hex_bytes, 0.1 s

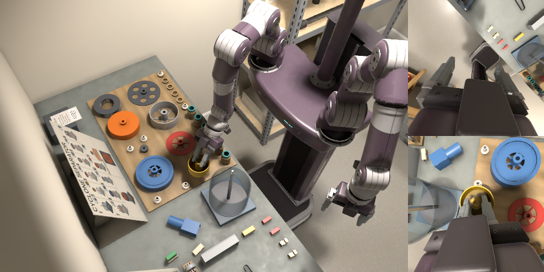R -2 1189 703, -36 83 -44, -77 0 63, 27. L 416 992 414, 0 100 -1, -90 0 44, 94. Base. Camera 1313, 1 82 57, 100 -1 0

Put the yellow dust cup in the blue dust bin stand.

8BF7BA71980A8027F1FFB800800800800800800000800800800
